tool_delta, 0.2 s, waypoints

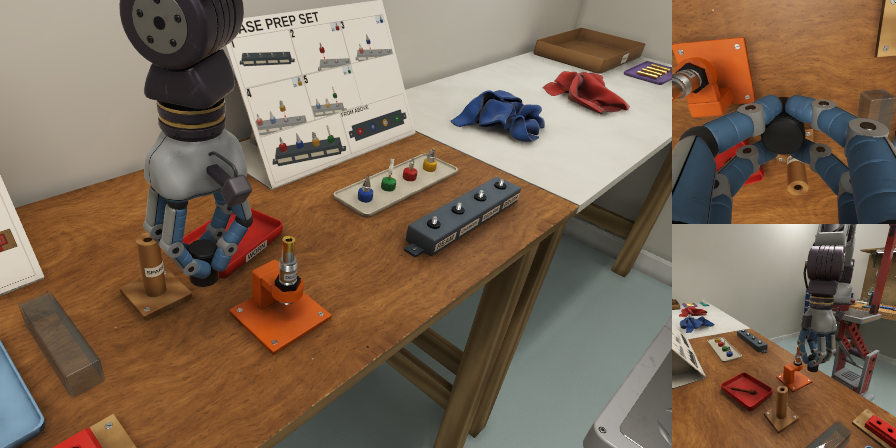R -119 359 447, -1 100 0, -76 -1 -65, 2, tips 19 -8 145, 18 9 145, -18 10 145, -18 -11 146. Camera 500, 4 57 82, 100 -8 0

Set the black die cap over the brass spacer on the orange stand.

R501496469500500451498t499510495i500484492m500483492r500516492
